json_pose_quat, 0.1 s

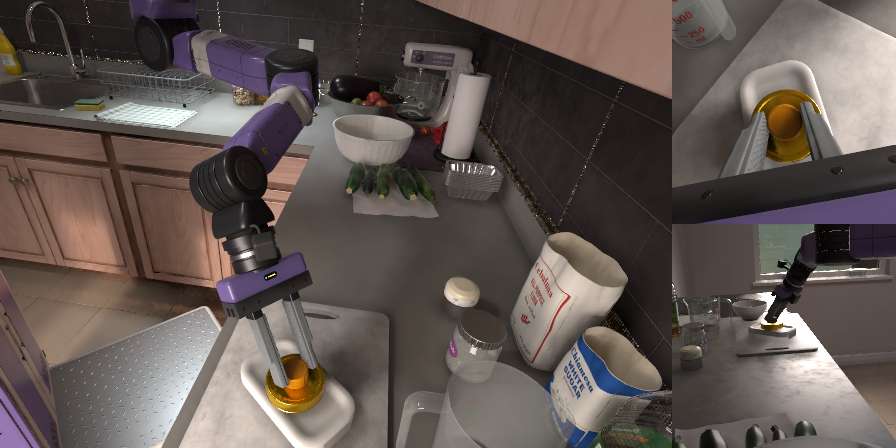R 192 -751 75, 3 -58 -81, -100 -5 0, 36. Camera 11 -1025 509, 55 65 -53, 79 -61 7
{"arm": {"position": [0.192, -0.751, 0.075], "rotation": [0.211, 0.690, -0.656, 0.220], "gripper": 0.036}}

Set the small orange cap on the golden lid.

{"arm": {"position": [0.191, -0.751, 0.075], "gripper": 0.053}}
